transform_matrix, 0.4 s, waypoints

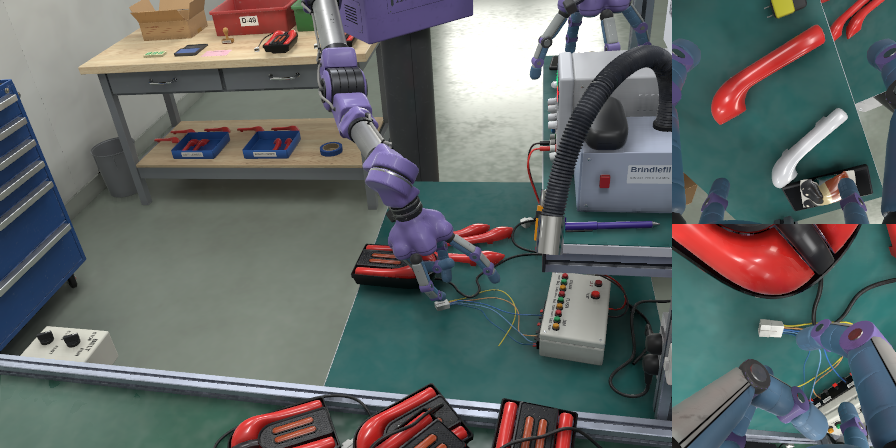R 776 -378 62, 21 24 -95, 67 68 32, 56, tips 0 34 122, 30 0 179, 0 110 179, -30 0 179. L 738 14 423, 0 0 -100, -36 -93 0, 195, tips 0 110 179, 110 0 179, 0 -110 179, -110 0 179. Camera 1725 -931 926, -80 29 -53, 41 90 -13
right matrix: -0.715 0.667 0.211 0.776 0.699 0.675 0.235 -0.378 0.014 0.316 -0.949 0.062; gripper: 0.056; thumb: 0.000 0.034 0.122; index: 0.030 0.000 0.179; middle: 0.000 0.110 0.179; ring: -0.030 0.000 0.179
left matrix: 0.933 -0.360 0.000 0.738 -0.360 -0.933 0.000 0.014 0.000 0.000 -1.000 0.423; gripper: 0.195; thumb: 0.000 0.110 0.179; index: 0.110 0.000 0.179; middle: 0.000 -0.110 0.179; ring: -0.110 0.000 0.179

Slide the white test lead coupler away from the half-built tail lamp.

right matrix: -0.709 0.662 0.242 0.779 0.705 0.667 0.240 -0.381 -0.003 0.341 -0.940 0.044
left matrix: 0.933 -0.360 -0.001 0.738 -0.360 -0.933 0.000 0.014 -0.001 0.000 -1.000 0.423
